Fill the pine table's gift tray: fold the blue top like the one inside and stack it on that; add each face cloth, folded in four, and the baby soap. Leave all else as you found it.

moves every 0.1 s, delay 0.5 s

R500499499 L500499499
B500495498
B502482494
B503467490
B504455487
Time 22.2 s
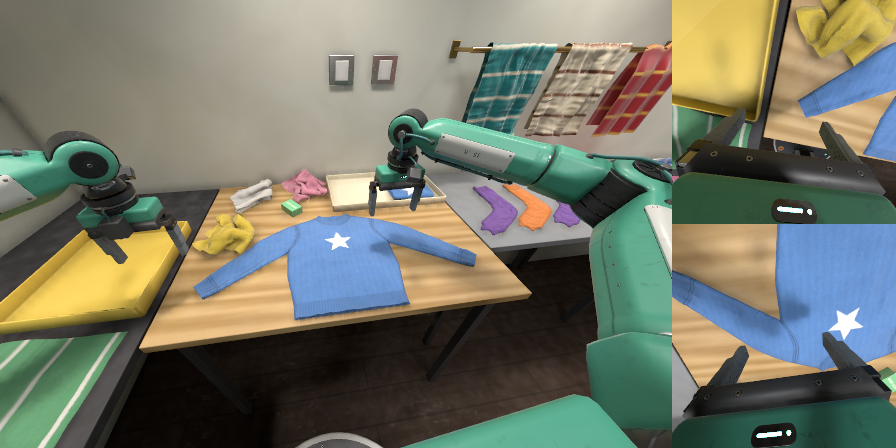C539 R539590376500600500402500480110e617547325 L403590333500600499598500520110e347546260 E488538

B504451485
B504455486
B502467489
B501484494
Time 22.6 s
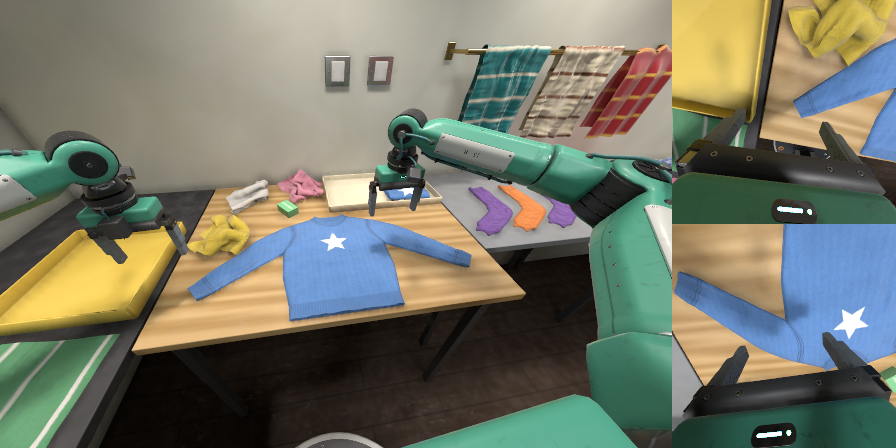C539 R540589376501600500402501480110e617547326 L403590333501600499598500520110e347546259 E488538

hold
hold
hold
hold
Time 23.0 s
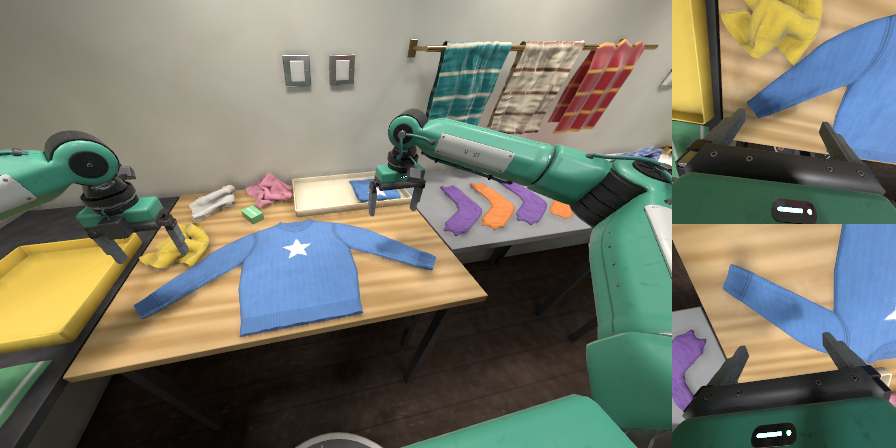C539 R539590376499600499402499480110e614547324 L402589333499600499598501520110e344546258 E488538

hold
hold
hold
hold
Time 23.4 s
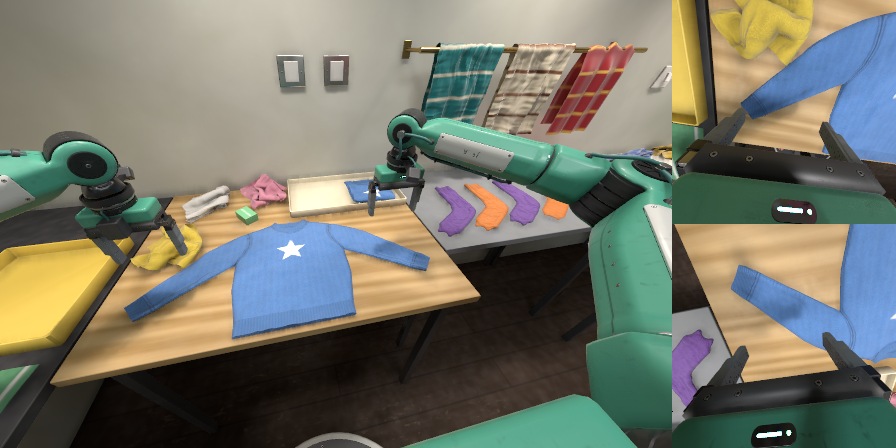C539 R539590376500600500402500480110e618547325 L402590333500600499598500520110e348546260 E488538

R500496499 L500496499
R501489499e498491501 L501489499e501491502
R501481499e498484501 L501481499e501483502
R500476499e498481501 L501477499e501480502
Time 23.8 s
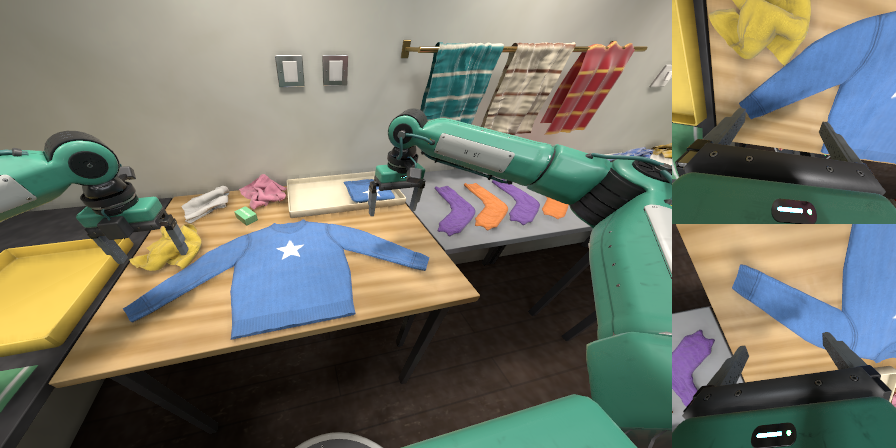C539 R539590376500600499402500480110e617547325 L402590333500600499598500520110e347546260 E488538

R500479499e498482502 L500479499e501483502
R500480499e498482502 L500480499e501482502
R500481499e498481501 L500480499e501481502
R500482499e498483501 L500482499e501483502
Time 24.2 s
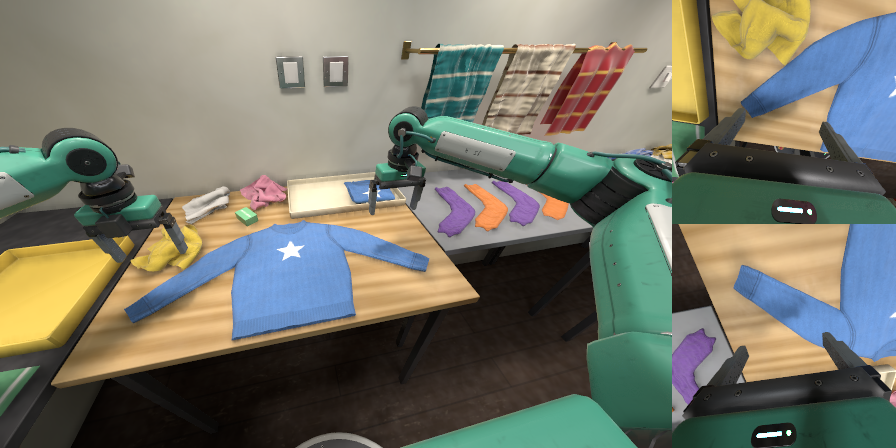C539 R540589376500600499402500480110e617548325 L403588333500600499598500520110e348546259 E488538

R500484499e499485501 L500485499e501485502
R500484499e499485501 L501484499e500485502
R501487499e499485501 L501487499e500484502
Re498491502 L500493499
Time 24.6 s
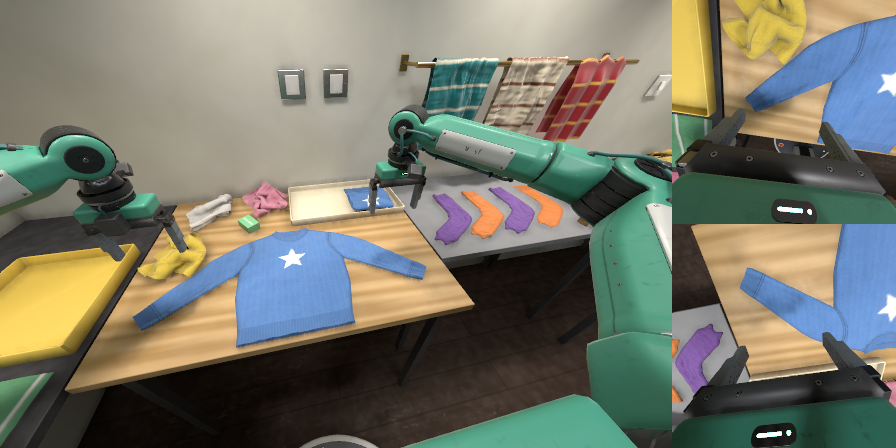C539 R539588376500600499402500480110e617547325 L402588333500600499598500520110e348546260 E488538

hold
hold
hold
hold
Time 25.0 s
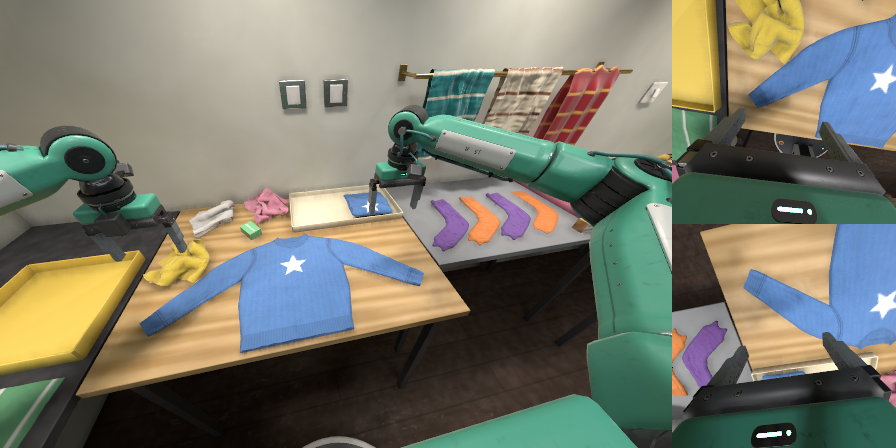C539 R539589376500600500402500480110e617548325 L403588333500600499598500520110e348546260 E488538

R493504502500507500495 L505505506500507500495
R486510505500513500489 L510511514500513500489
R483514507500516500500 L511514519500516500500
R484513507500516500495 L511513518501516500495
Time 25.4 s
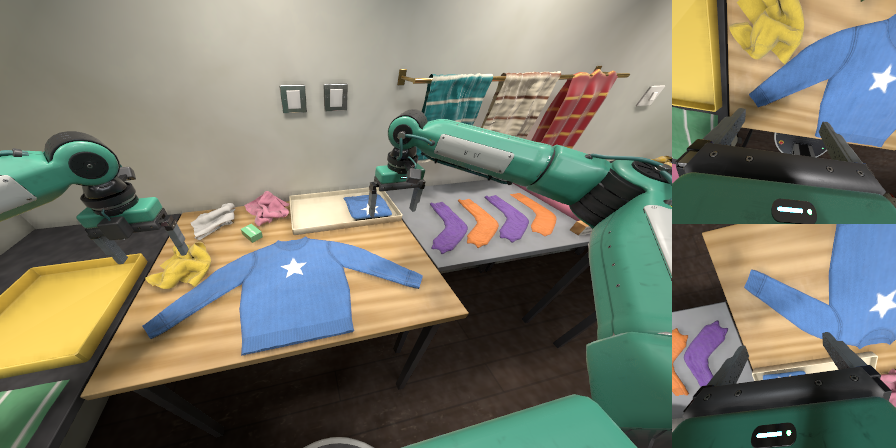C539 R539590376500600499402500480110e617547325 L402590333500600499598500520110e347546259 E488538

R484512506501516500500 L511513517501516500500
R484512505501516500494 L511512516501516500494
R484512506500516501500 L511513517500516500500
R484513507500516501495 L511513518500515500495
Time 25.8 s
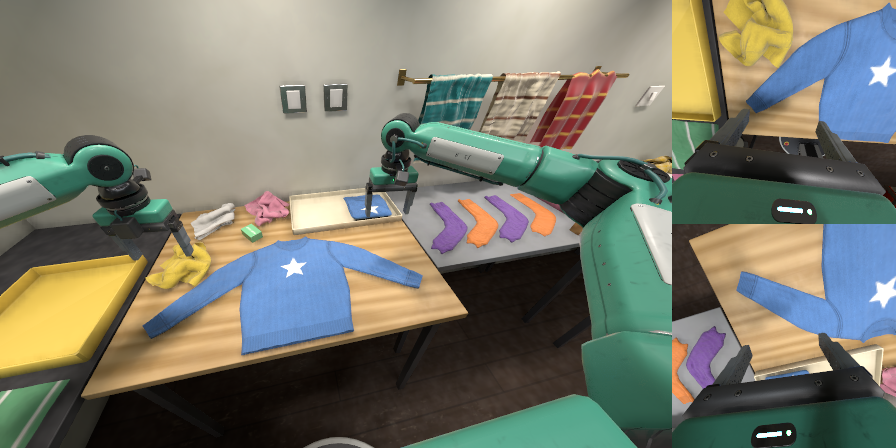C539 R536593377500600499401500489099e615548327 L404592336500600499600500510099e349546263 E488538

R484513507500515500500 L511513517501515500500
R483512506501515500495 L511512517501516500495
R483512506501516500500 L510513517500516500500e513503518
R484513506500516500494 L511513517500515500494
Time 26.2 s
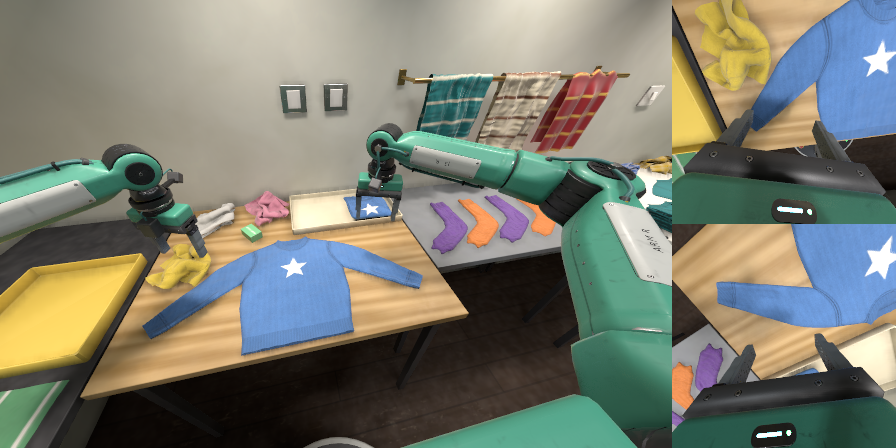C539 R529599380500600500401500514088e609550331 L409598344500600499599500485088e353549271 E488538

R484513506500515500500e482502507 L511512517501515500500
R485512506501515500495e482503507 L511513517501516500495
R484511506501516500500e481505507 L511513517501516501500
R484513506500516501494 L511513517501516500494
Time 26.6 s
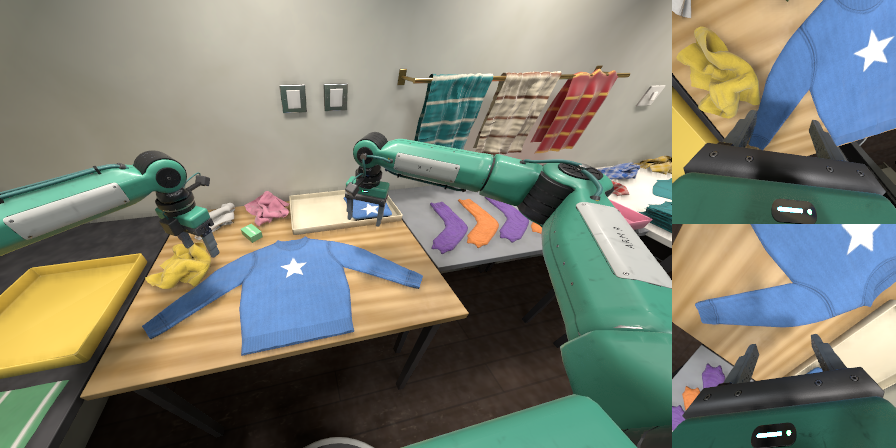C539 R521605384500600500408500540078e602552334 L414605353500600499591500459078e358552278 E488538

R484513507500516501500 L511513517501515500500
R483512506501516500495 L510513517500515500495
R483512506501515500500 L511513517500516500500
R484512506500515500495 L511512517501516500495
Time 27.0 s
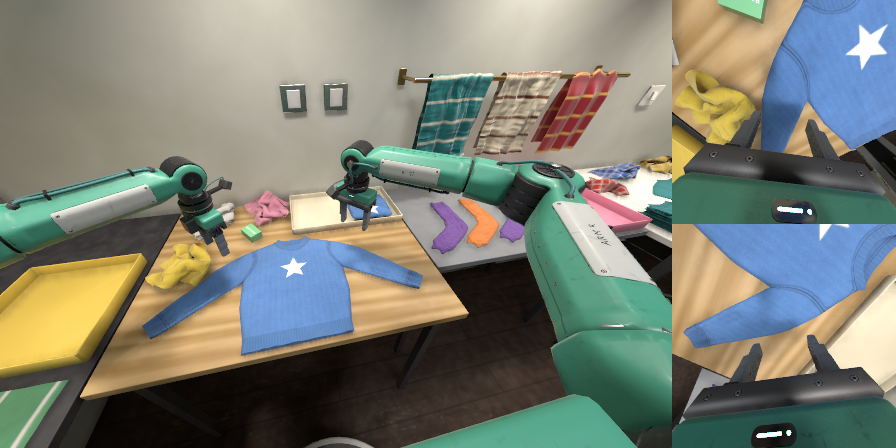C539 R515611387500600500419500558067e595553337 L418611360500600499581499441067e363553285 E488538

R485513506500516500500 L511512517501515500500
R484513506501516500494 L511513517501515500494
R484513507501515500500 L511513517501516500500
R484512507500515500495 L510513517500516500495e521506515
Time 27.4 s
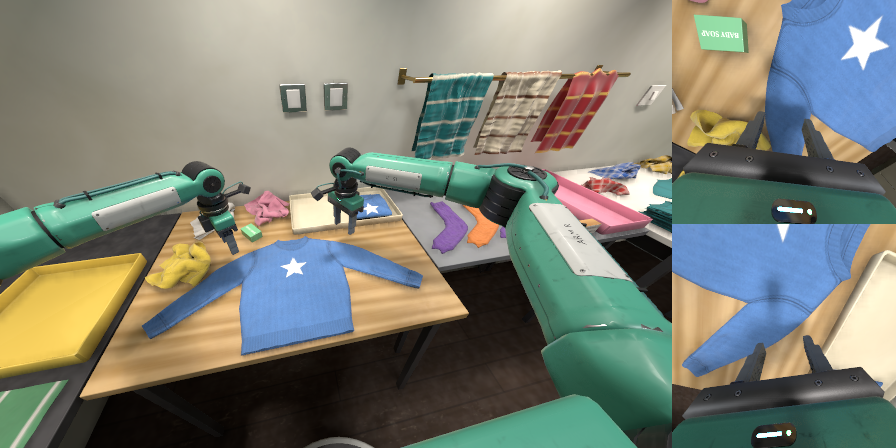C539 R506617390500600500438500578056e587556340 L424618369500600499562499422056e370557292 E488538

R484512506500516500500 L510512517500516500500
R485511505501515500500 L510511516501514501500
R490507503501509500500 L507507509501509501500
hold
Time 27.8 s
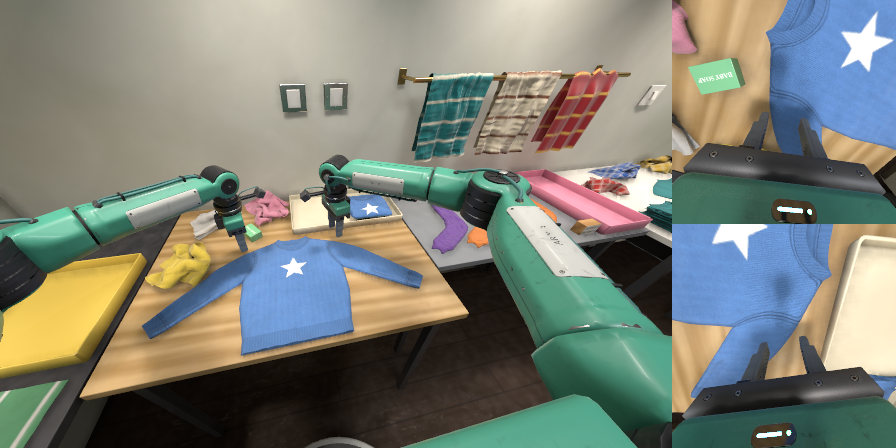C539 R499623393500600500458500591045e579559342 L428624377500600500542500409045e377560298 E488538

hold
hold
hold
hold
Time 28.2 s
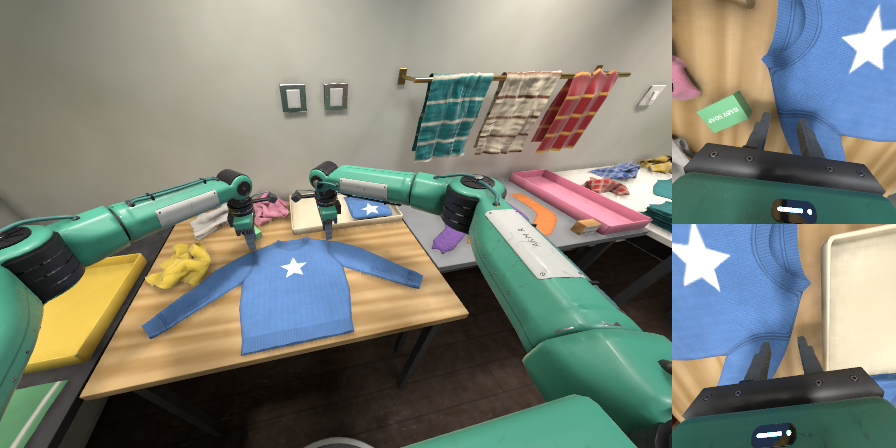C539 R493629396500600500478500597040e570562343 L432629384500600500522500403040e385563304 E488538

R501498499
hold
R501498498
hold
R501499499
hold
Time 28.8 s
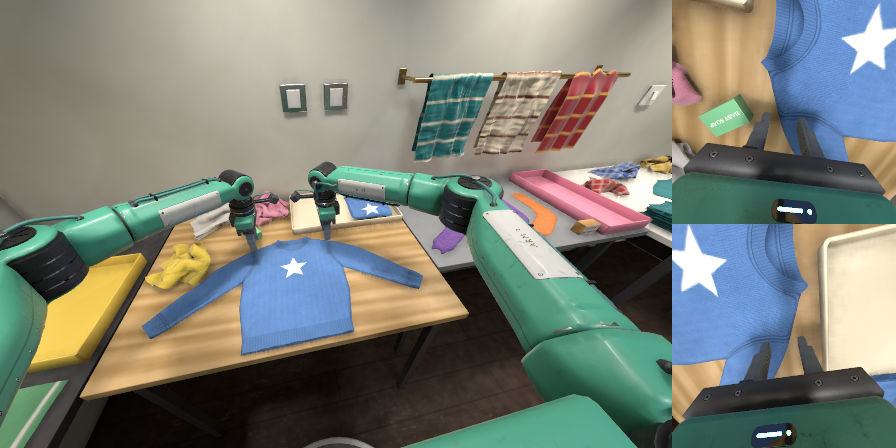C539 R492629396500600500480500598040e569563343 L433629385500600500520500402040e386563304 E488538

R500503499 L501502498
R500510498 L501509497
R501515497 L501515498
R501515498 L500515498
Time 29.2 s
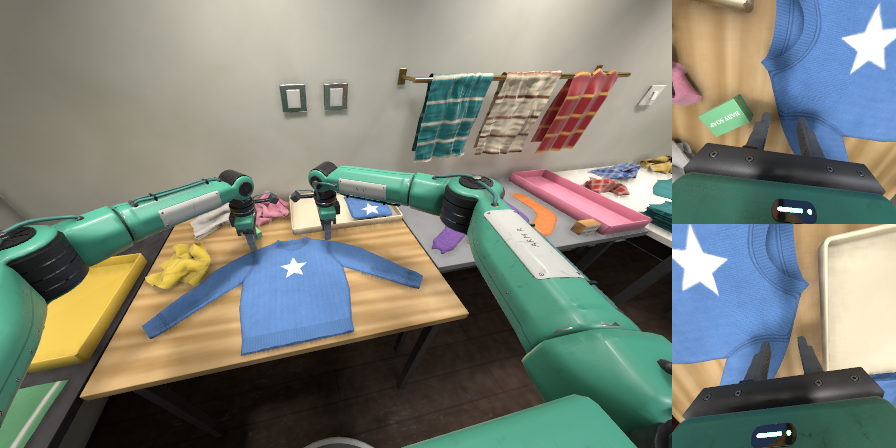C539 R492629396500600500480500598040e569562343 L433629384500600500520500402040e386563304 E488538

R501512498 L500512498
R500509498 L500509498
R501508498 L501507499
R501506499 L501505499
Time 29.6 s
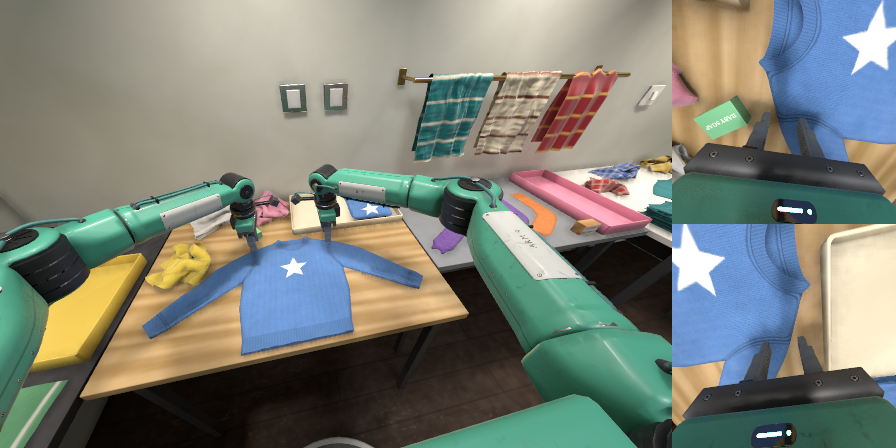C539 R492632396500600500480500598040e569564343 L433632384500600500520500402040e386565304 E488538

R501504499 L501504499
R500502499 L500502499
R500501499 L500501499
hold
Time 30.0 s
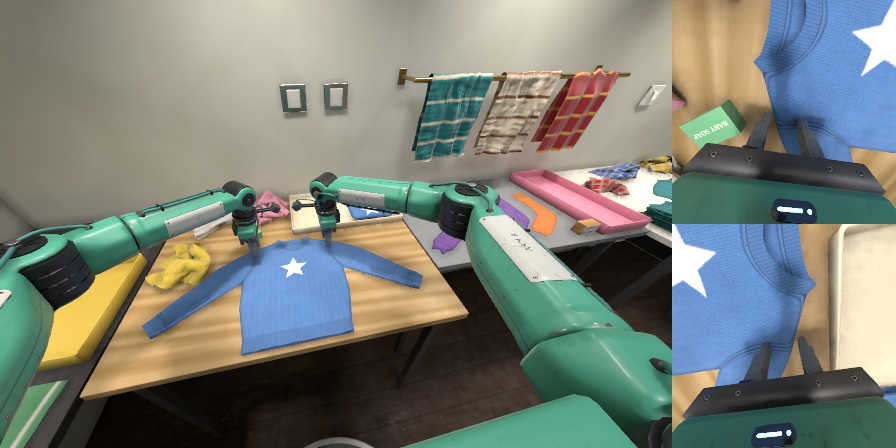C539 R493637396500600500480500598040e569567343 L433637384500600500520500402040e386568304 E488538

hold
R500501499500500501493 L500500499500500500494
hold
hold
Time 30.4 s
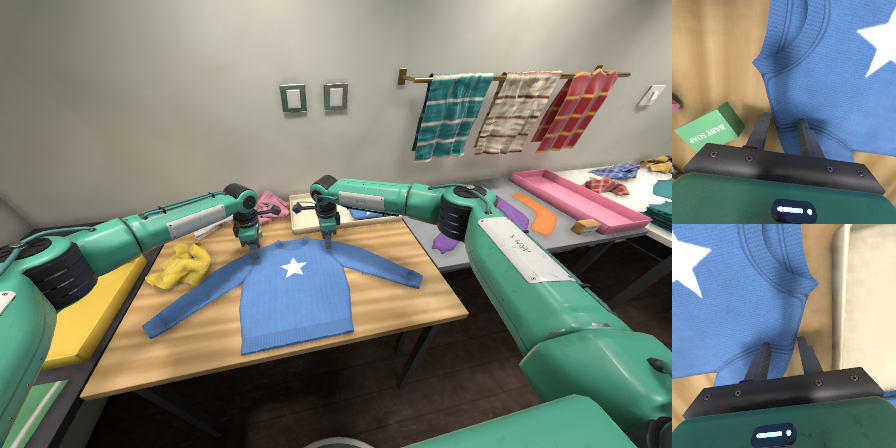C539 R493639396500600500480500598040e569568343 L433639384500600500520500402040e387569304 E488538

hold
R501501500500500500495 L501500499500500500493
hold
hold
hold
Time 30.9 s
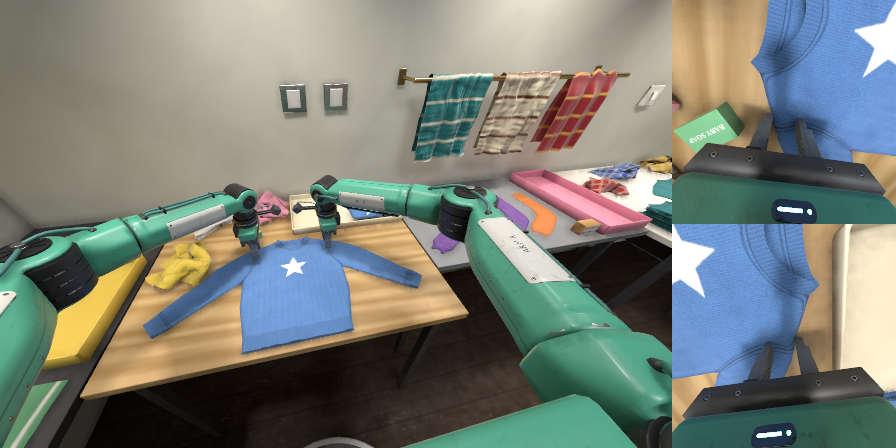C539 R492639396500600500480500598033e569568343 L433639384500600500520500402034e387569305 E488538

R500500499501500500494 L500500499501500500495
hold
hold
hold
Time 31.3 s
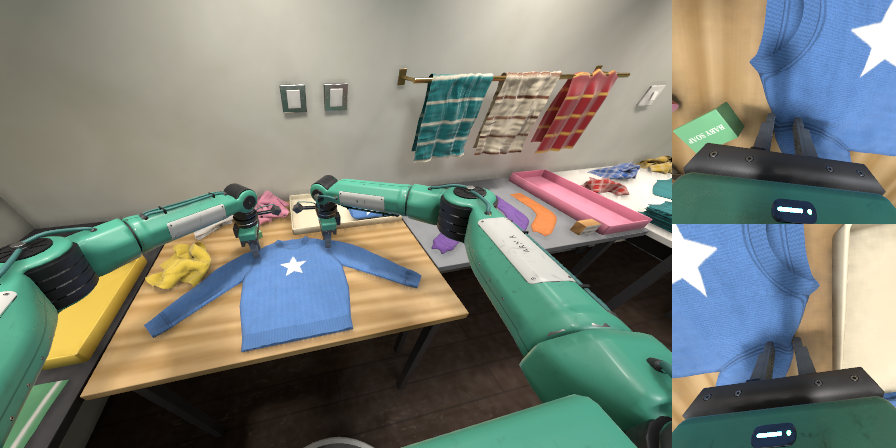C539 R493639396500600500480500598028e569568343 L433640384500600500520500402027e387569305 E488538

R501501500500500500494 L500500500500500500494
hold
hold
hold
R500501499500500500494 L500500499500500500494
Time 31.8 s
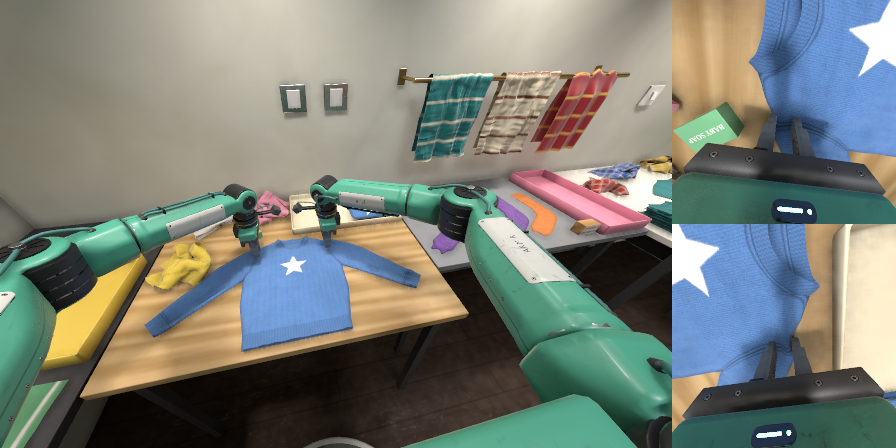C539 R492639396500600500480500598022e569568343 L433639384500600500520500402022e386569304 E488538

hold
hold
hold
R501501500501500500497 L500500499500500500497
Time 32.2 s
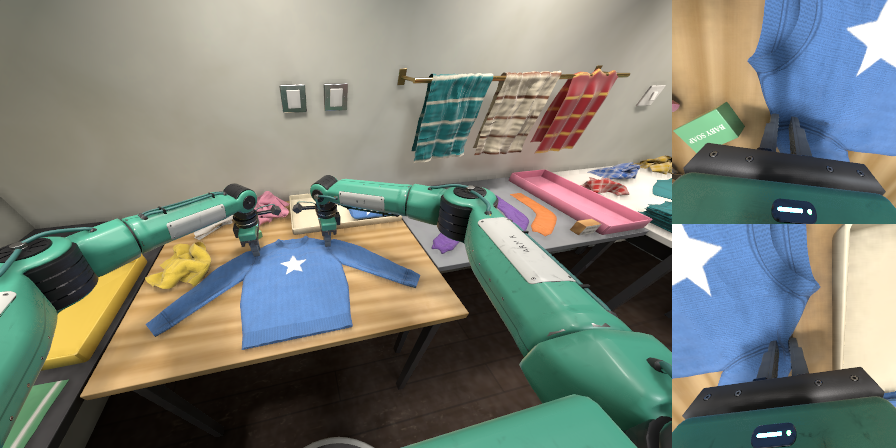C539 R493639396500600500480500598016e569568343 L433639384500600500520500402016e387569305 E488538

R501501500501500500497 L500500499500500500497
hold
hold
L500500499500500500495
hold
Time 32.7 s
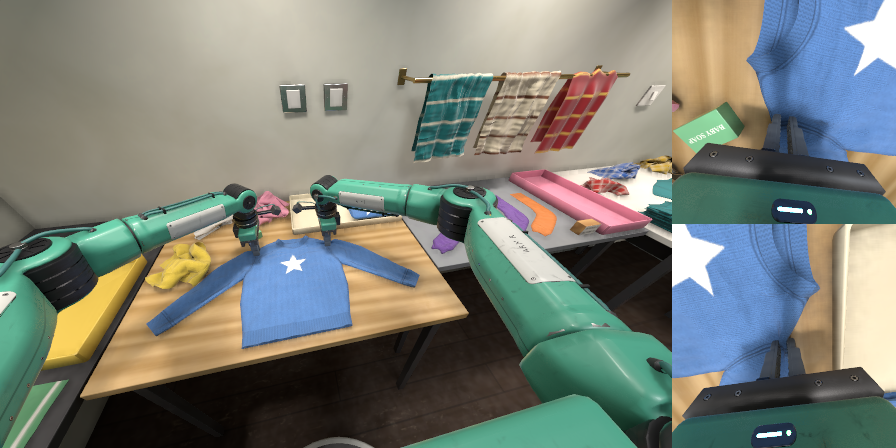C539 R492639396500600500480500598007e569568343 L433639384500600500520500402006e387569304 E488538

hold
hold
hold
hold
hold
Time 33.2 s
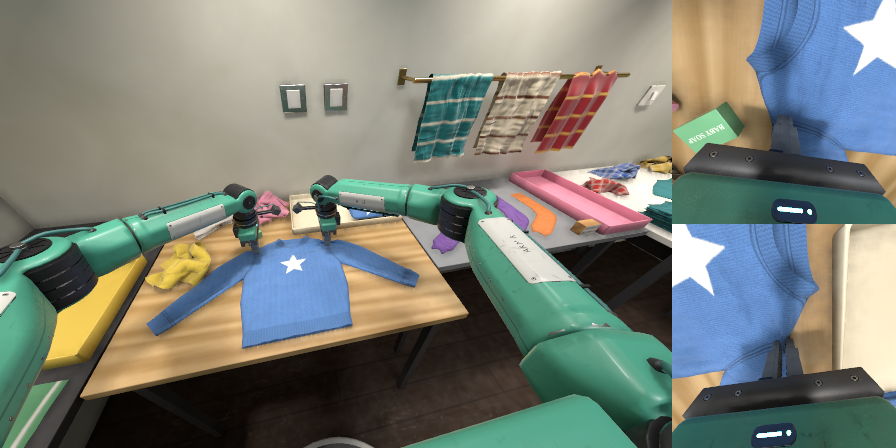C539 R493639396500600500480500598007e569568343 L433639384500600500520500402000e387569304 E488538

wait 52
L501494499500500500510
L501488499500500500525e502492502
L501488499
L500491498501500500525
L501495498
L501497499
hold
hold
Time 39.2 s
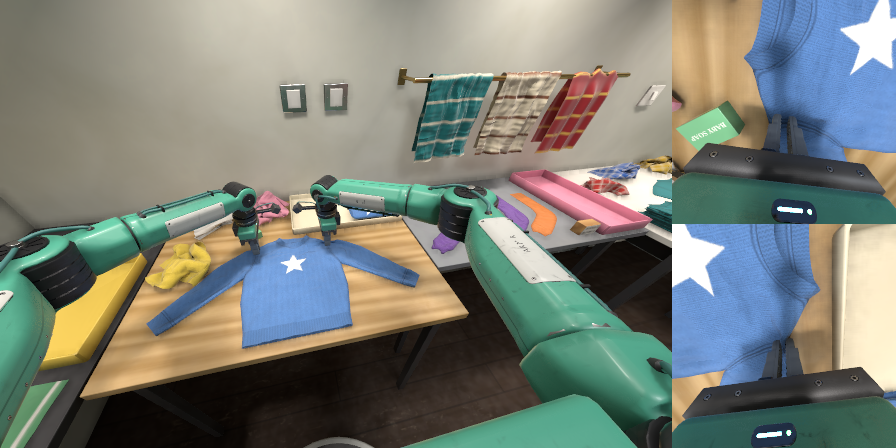C539 R493639396500600500480500598007e569568343 L433637384500600500520499402021e387567304 E488538

hold
L501504496
L502509494
L501509496
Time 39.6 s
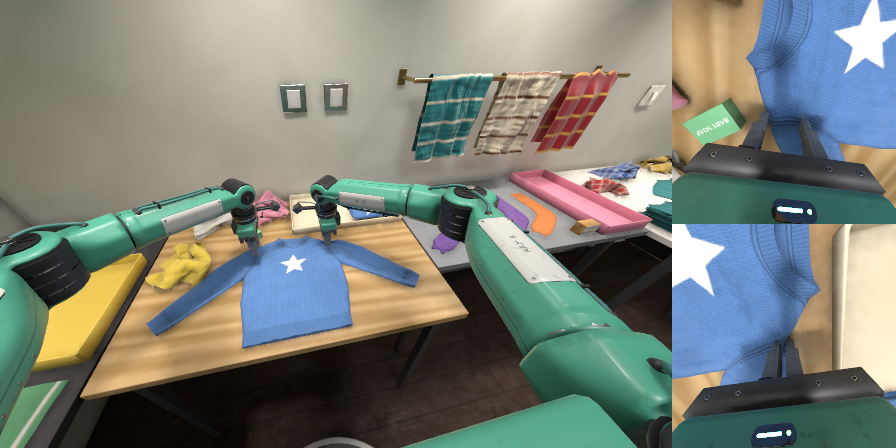C539 R493639396500600500480500598007e569568343 L434635383500600500520500402046e386566304 E488538

L500507499
L500505499
L501503499
L500501499
L500501499500500500490
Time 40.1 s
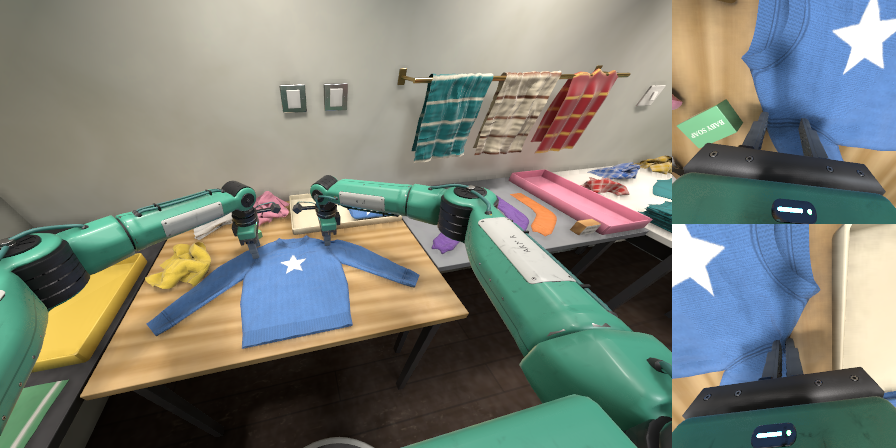C539 R493639396500600500480500598007e569568343 L434637382500600500520500402046e385567304 E488538

L500501499500500500490
hold
hold
L500501499500500500494
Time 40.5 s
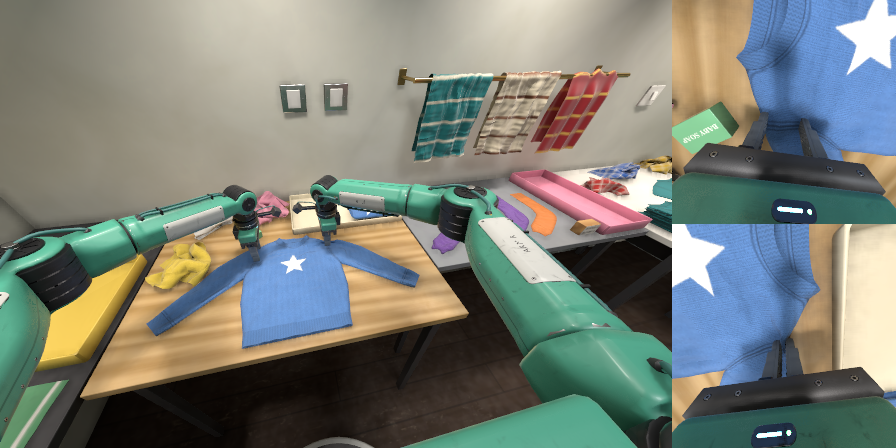C539 R493639396500600500480500598007e569568343 L434640382500600500520500402046e385568304 E488538

hold
hold
hold
L500501500500500501490
L500501500500500501490
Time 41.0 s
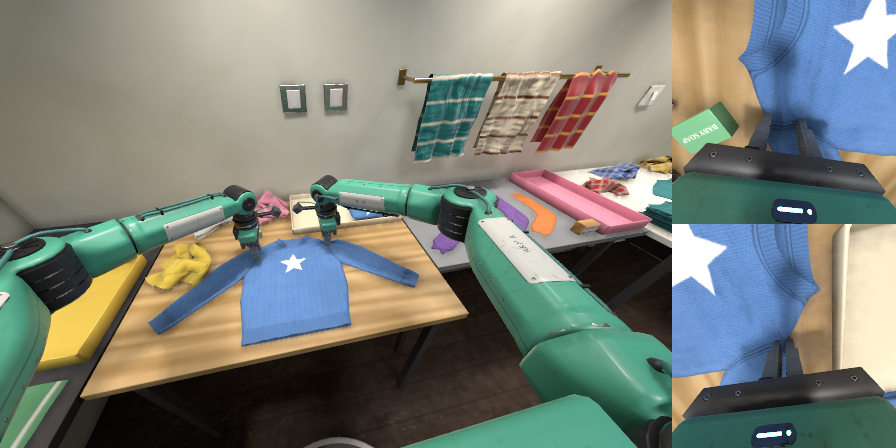C539 R493639396500600500480500598007e569568343 L434640382500600500520500402036e385569304 E488538

hold
hold
L500501499500500500494
hold
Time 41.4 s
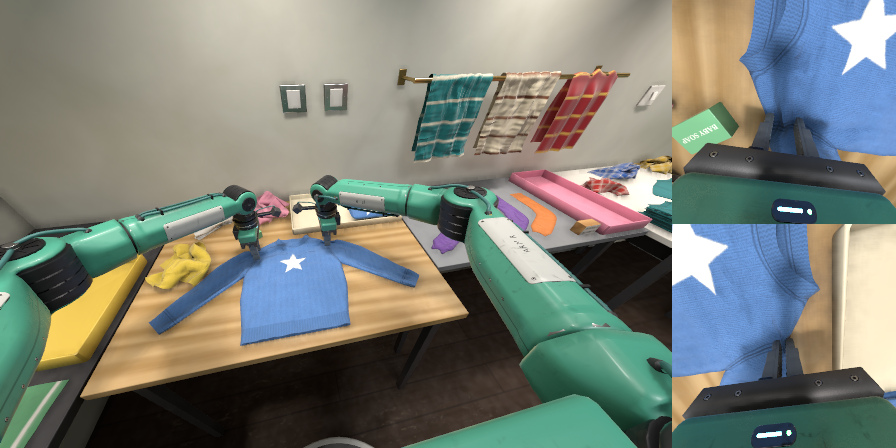C539 R493639396500600500480500598007e569568343 L434640382500600500520500402021e385569304 E488538

hold
hold
L500501499500500500493
hold
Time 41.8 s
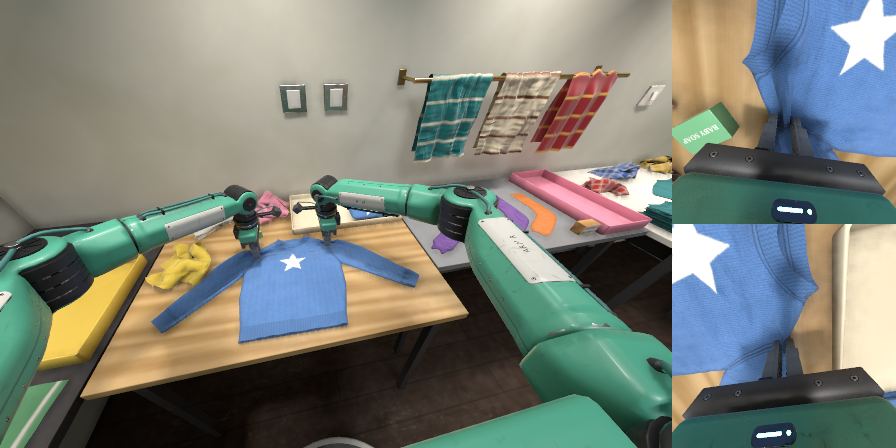C539 R493639396500600500480500598007e569568343 L434640382500600500519500402019e386569304 E488538

hold
hold
hold
hold
hold
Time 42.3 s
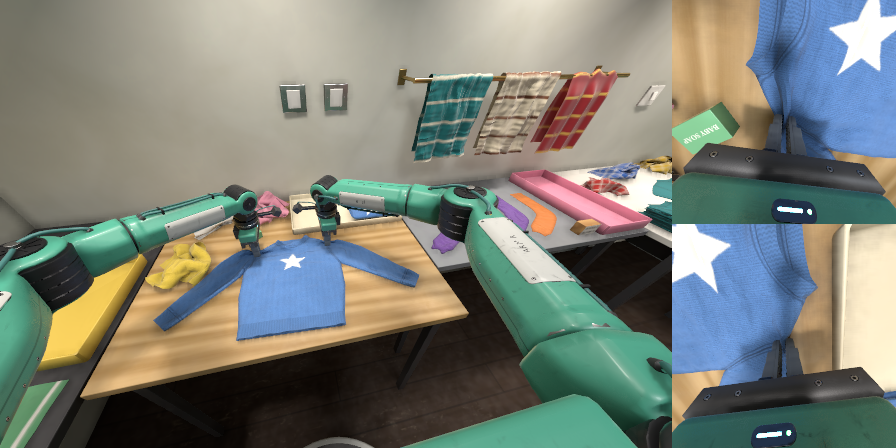C539 R493639396500600500480500598007e569568343 L434639382500600500519500402007e386568304 E488538

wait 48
R501492498 L501494498
R501484497 L501486497
R501479496500500500495 L501480497500500500495
R501478496 L501477497
R501477497 L501477498
R502478498e499496501 L501478499e502489501
R502478499e499490500 L501478499e502488502
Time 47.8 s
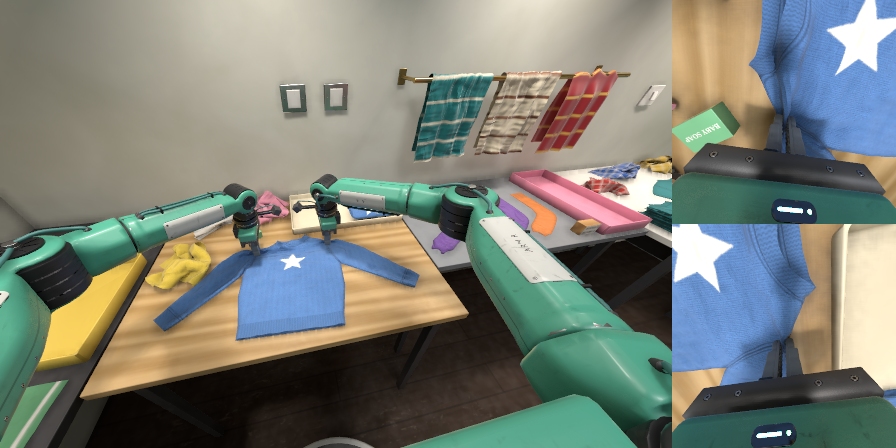C539 R493637395500600500480500598006e569567343 L434638382500600500519500402006e386568304 E488538

R502478498 L501477499
R501476499502501500500 L501477499503500501500
R501476499505501501500 L501475500505500501500
R501476499506500501500 L501476500505500501500
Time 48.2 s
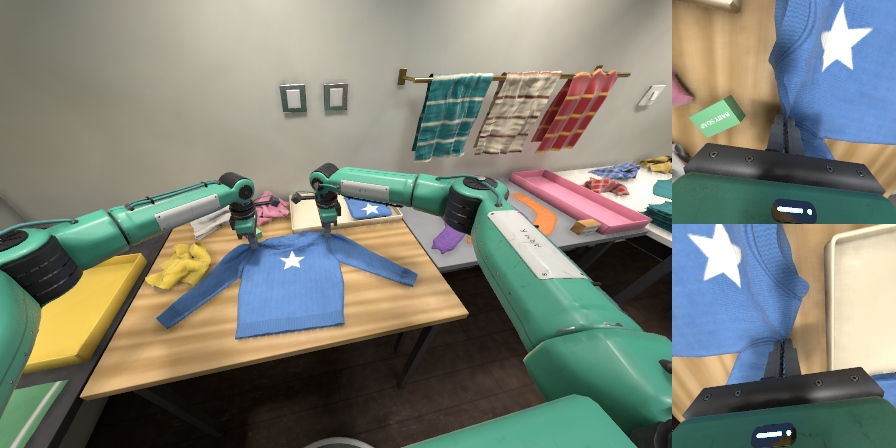C539 R493628394500600500480500598003e571563343 L434629381500600500519500402004e384564303 E488538

R502476500505499501500 L501475500506500501500
R502475501505500501500 L501476500506500501500
R501475501506500501500 L501475501506500501500e499487499
R501474501506500501500 L501475502506500501500e500486499
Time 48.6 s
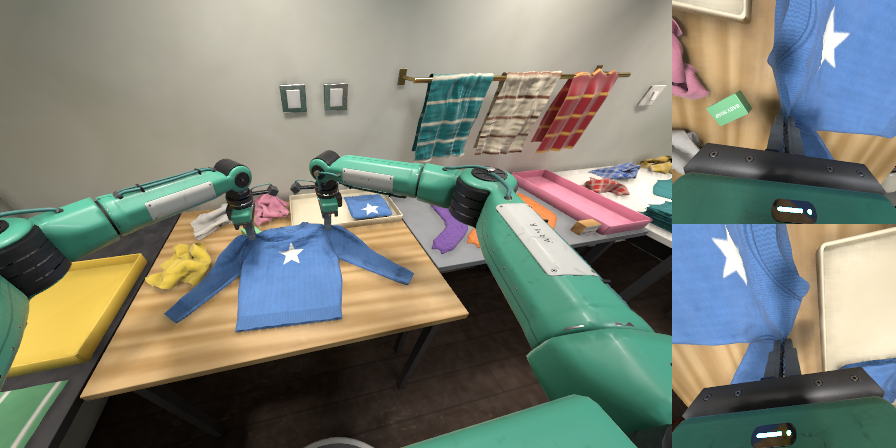C539 R494620394500600501480499598003e573558343 L435620381500600502519502402004e384559303 E488538

R502475501506500502500 L502474502506500501500
R502475502506500502500 L502474502505500501500
R502474503506500501500 L502473503506500502500
R502473503506500501500 L501474503506500502500
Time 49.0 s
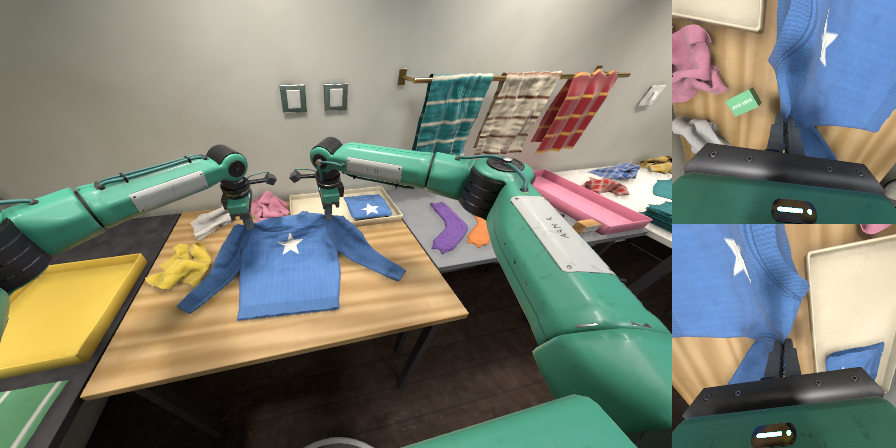C539 R494608395498599511480489597003e576553342 L435609382498599511519511403004e381554301 E488538

R502473503506500501500 L501473503506500501500
R502473503506500501500 L501473504506500501500
R502472503505500501500 L502472505506500501500e504486500
R502472504505500501500 L502471505506500501500
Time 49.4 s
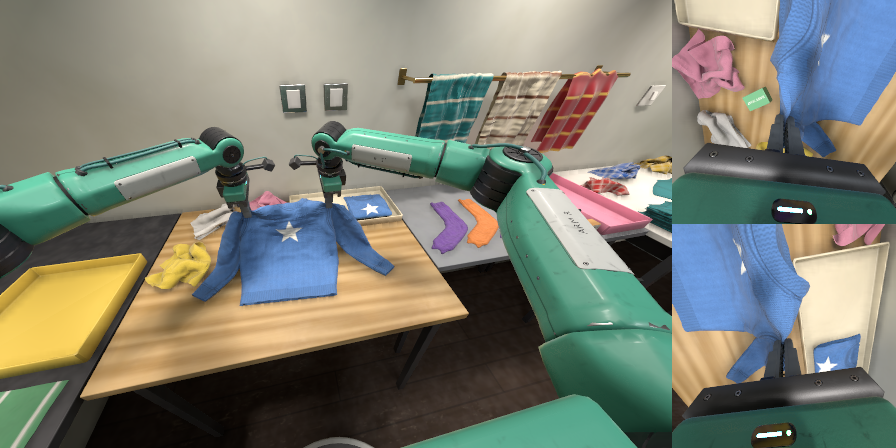C539 R495597396496598520481480596003e580547341 L436597383496598519519520404004e380548300 E488538

R502472505506500501500 L502472504506500502500
R502472505506500501500 L501472505506500502500
R502471505506500501500 L502471506506500501500
R502470505506500501500 L502470506506500501500
